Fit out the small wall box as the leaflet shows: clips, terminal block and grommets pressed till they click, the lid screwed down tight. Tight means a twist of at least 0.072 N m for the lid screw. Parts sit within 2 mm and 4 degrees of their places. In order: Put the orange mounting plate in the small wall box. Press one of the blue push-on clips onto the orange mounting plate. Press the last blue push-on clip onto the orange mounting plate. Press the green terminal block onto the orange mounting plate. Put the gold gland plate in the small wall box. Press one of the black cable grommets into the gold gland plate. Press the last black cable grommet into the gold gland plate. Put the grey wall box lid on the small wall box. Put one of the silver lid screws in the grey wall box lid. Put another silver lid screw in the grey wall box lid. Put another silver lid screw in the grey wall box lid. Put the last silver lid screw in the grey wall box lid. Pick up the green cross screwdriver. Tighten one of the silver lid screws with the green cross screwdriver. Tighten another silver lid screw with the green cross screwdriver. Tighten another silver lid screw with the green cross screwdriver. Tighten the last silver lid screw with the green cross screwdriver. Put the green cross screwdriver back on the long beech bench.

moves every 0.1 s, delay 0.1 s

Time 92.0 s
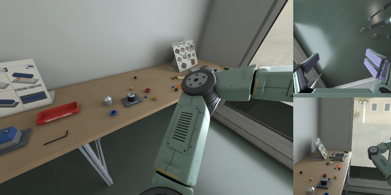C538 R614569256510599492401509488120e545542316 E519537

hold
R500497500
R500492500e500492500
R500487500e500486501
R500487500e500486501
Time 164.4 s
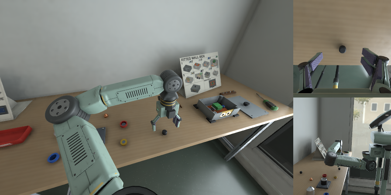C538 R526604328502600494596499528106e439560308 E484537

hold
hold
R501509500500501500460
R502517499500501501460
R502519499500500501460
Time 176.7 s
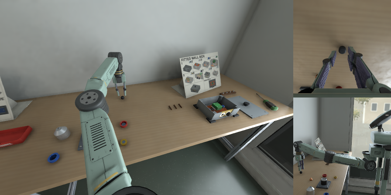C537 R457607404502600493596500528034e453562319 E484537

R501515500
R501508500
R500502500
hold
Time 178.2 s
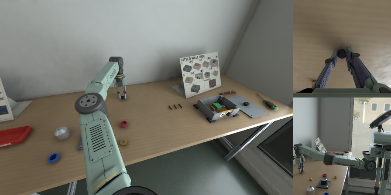C538 R457612404502600493596500528025e452565319 E484537

hold
R504495498502500500500
R513486495505500501500
R525482490508500502500
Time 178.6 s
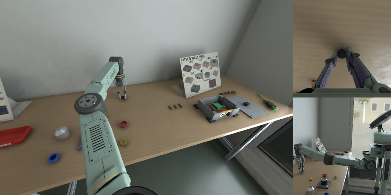C538 R458612403502600494596500528024e451565318 E484537

R539486485511500503500
R547492481511500503500e478498482
R550494480511500502500
R551494480511500502500
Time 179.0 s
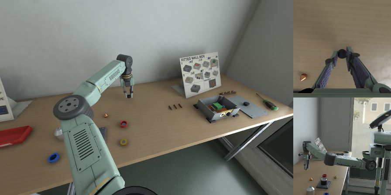C537 R473606398497600509596501528024e441562310 E484537

R551494480511500502500
R550494480510500502500
R550494480510501503500
R550494481511501503500
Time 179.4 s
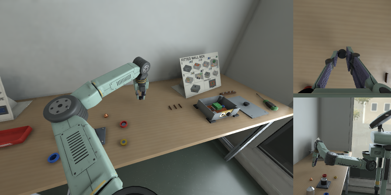C538 R495603389493596526596500528024e439559307 E484537

R550494481511500503500
R550494480511500503500e519491512
R550494480511500503500
R550494480511500502500
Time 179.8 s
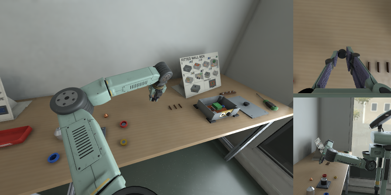C538 R517600380488590542596500527024e445554311 E484537

R550494480511500503500
R551494479511500503500
R550494480511501503500
R549494480511501503500
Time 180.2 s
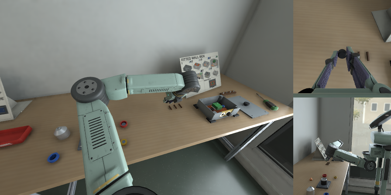C538 R538598371484581557596500527024e460547318 E484537

R549494480511500503500
R550493480511500503500
R551493480511500503500
R551493479511500503500
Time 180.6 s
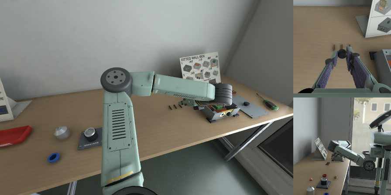C538 R560595363481569569596500527024e482542323 E484537

R551494479512500503500
R550494480512501503500
R551493479512501503500
R550493479511500503500
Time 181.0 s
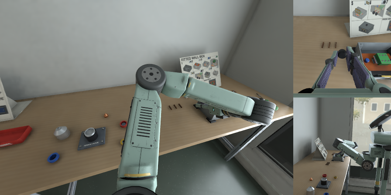C538 R582592354478555580596500527024e509540324 E484537

R550493479511500503500
R550495480512501503500e559504478
R550497480512501503500e558500470
R547506483514501504500e558504466
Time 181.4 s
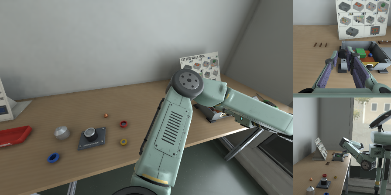C538 R603589345475540588596500527024e535542316 E484537

R540522488515501504500e553515468
R526537496515501504500e543525476
R511546504513501504500e530531487
R500543509510501503500e517529496
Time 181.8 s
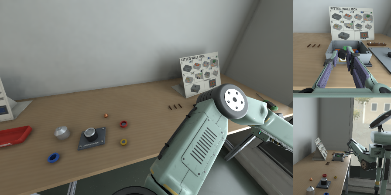C537 R620597340473518595596500527024e558548303 E484537

R496532511506501502500
R497518509503501501500
R498507506
R498501503
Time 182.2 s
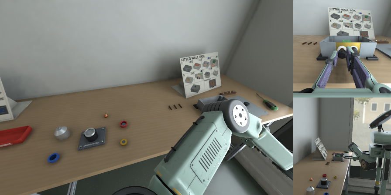C538 R620611344474507596596500526024e563558302 E484537

R499500502
hold
R500500501500499500500
hold
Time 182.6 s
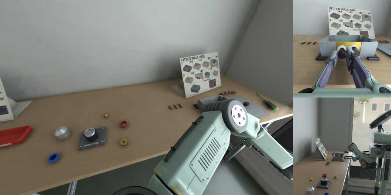C538 R620612345474507596597500526024e562558303 E484537

hold
hold
hold
R498500505
R497500511
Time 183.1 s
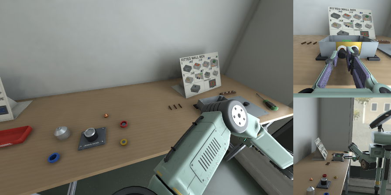C538 R620612345473507596596500527024e562558303 E484537

R496500513
R497500510
R497500509
R498500509
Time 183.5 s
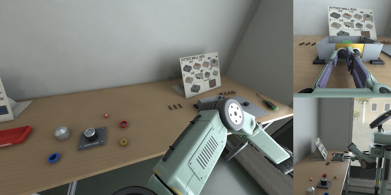C537 R618611349473507596596500527024e561558305 E484537

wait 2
R499501505
R499501502
R499500501
hold
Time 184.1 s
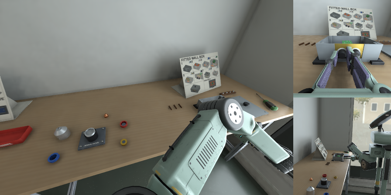C537 R619611349473507596596500527024e561558305 E484537

hold
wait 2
R499501502500500500515
R499501501500500500504
R501498496499499500500
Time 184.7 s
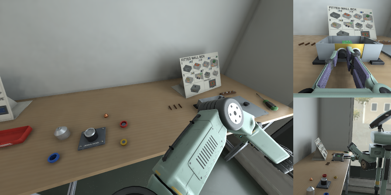C537 R618612350474507596596500527026e560557305 E484537

R504492485497499499500
R502483480493500497500
R495475483489499495500
R484470492486498493500
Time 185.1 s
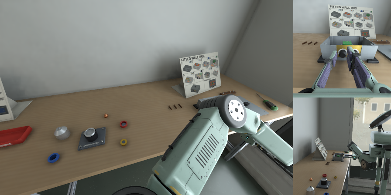C537 R619607344473515595596499527028e560554304 E484537

R473471501485498493500
R467473506485497493500e456465515
R467475507486497494500
R472479506488497495500
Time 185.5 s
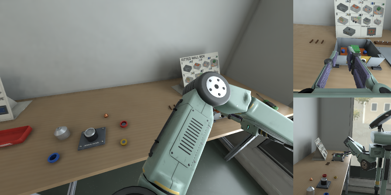C538 R608594344473537589595495531028e545540310 E484537

R479485505491498496500
R487492503495499498500
R495496501498499500500
hold
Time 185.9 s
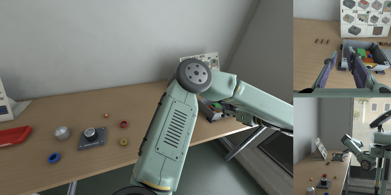C538 R600589345474548584594494533028e532532313 E484537

hold
hold
B500499500
B500496500
R500501500 B500492500
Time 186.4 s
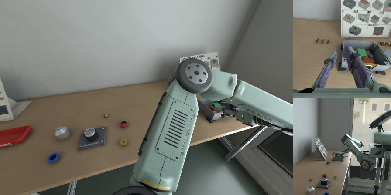C538 R600588345473548583594495534028e532532313 E484537

B500488500
B500485500
B500482500
B500478500
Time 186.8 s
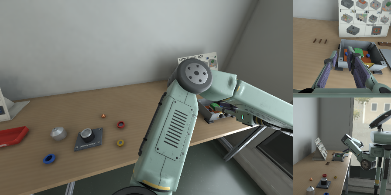C538 R600589345473548583594495534028e532532313 E484537

B500474500
B500470499
B500468499
B501465500
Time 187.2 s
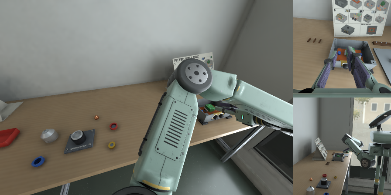C538 R600589345473548583594495534028e532532313 E484537

B501463500
B500461500
B500460499
B500458499
